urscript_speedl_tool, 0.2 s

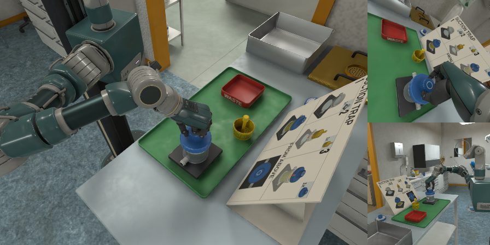R 14 533 403, 1 100 0, 99 -1 12, 20, tips 15 23 124, 15 71 125, 7 44 63, -10 42 56, -22 42 51. Camera 662, -3 77 63, 100 4 0

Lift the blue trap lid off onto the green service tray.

speedl(in_tool([-0.003, 0.000, -0.068, 0.00, 0.00, 0.21]), a=5)
rq_move(243)
set_thumb([0.000, 0.000, 0.000])
set_index([0.000, 0.000, 0.000])
set_middle([0.000, 0.000, 0.000])
set_ring([0.000, 0.000, 0.000])
set_little([0.000, 0.000, 0.000])
